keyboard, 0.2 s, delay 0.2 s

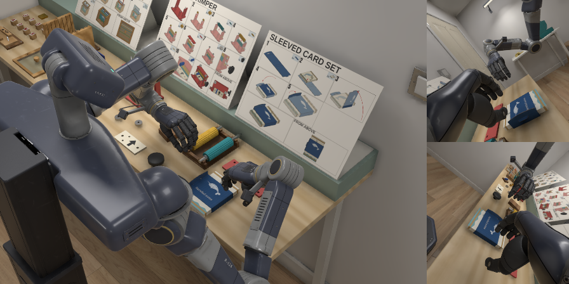R 57 1138 1028, -12 98 13, -68 -18 71, 56, tips 15 11 124, 21 82 125, 4 83 126, -13 83 122, -28 84 109. L -99 1123 1205, 43 77 -47, -53 64 55, 23, tips 15 -28 124, 21 -66 125, 4 -66 125, -13 -67 122, -28 -69 109. Base. Camera 2067, 0 67 74, 100 1 0

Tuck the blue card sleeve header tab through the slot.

esc
